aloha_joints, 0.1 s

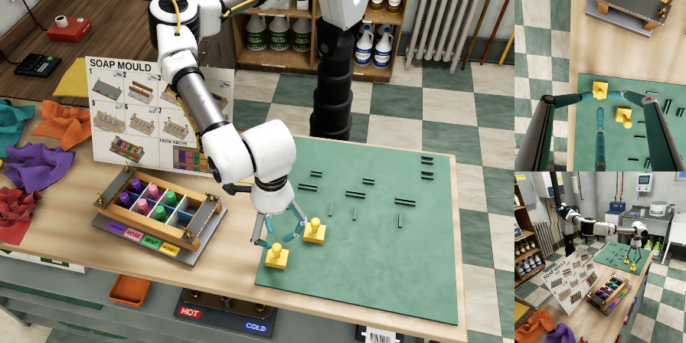R joints 52 99 -62 80 -82 80 63, 354 -673 108, 0 1 -100, -14 99 1, 31, tips 0 -22 200, 19 11 199, -19 11 199. Torso joints 399. Base. Camera 708 -1007 914, -49 42 -76, 70 71 -6
[0.902, 1.730, -1.082, 1.388, -1.437, 1.403, 1.104, 0.18, 0.000, -0.022, 0.200, 0.019, 0.011, 0.199, -0.019, 0.011, 0.199, 0.399, 0.000, 0.000, 0.000]

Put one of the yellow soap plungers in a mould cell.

[0.900, 1.714, -1.076, 1.383, -1.448, 1.401, 1.113, 0.18, 0.000, -0.022, 0.200, 0.019, 0.011, 0.199, -0.019, 0.011, 0.199, 0.399, 0.000, 0.000, 0.000]
